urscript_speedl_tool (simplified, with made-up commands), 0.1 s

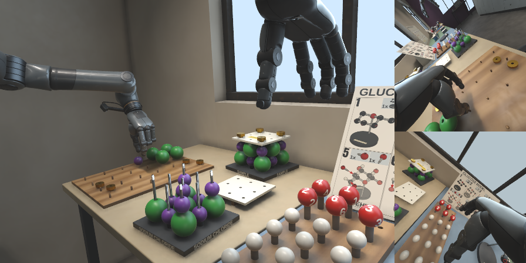R 127 37 380, 0 100 0, 80 0 60, 96, tips 17 -13 122, 29 106 123, 6 107 125, -18 107 121. L -208 243 933, 1 100 0, -64 1 77, 21, tips 16 -20 123, 26 -72 125, 6 -44 75, -13 -41 66. Base. Camera 329, -2 20 98, 100 8 0

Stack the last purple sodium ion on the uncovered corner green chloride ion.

right: speedl(in_tool([0.000, 0.000, 0.000, 0.00, 0.00, 0.00]), a=5)
right: rq_move(0)
right: set_thumb([0.000, 0.000, 0.000])
right: set_index([0.000, 0.000, 0.000])
right: set_middle([0.000, 0.000, 0.000])
right: set_ring([0.000, 0.000, 0.000])
left: speedl(in_tool([-0.071, 0.211, 0.039, -0.01, -0.02, -0.32]), a=5)
left: rq_move(199)
left: set_thumb([0.000, 0.000, 0.000])
left: set_index([0.000, 0.000, 0.000])
left: set_middle([0.000, 0.000, 0.000])
left: set_ring([0.000, 0.000, 0.000])
set_base([0.000, 0.000, 0.00])
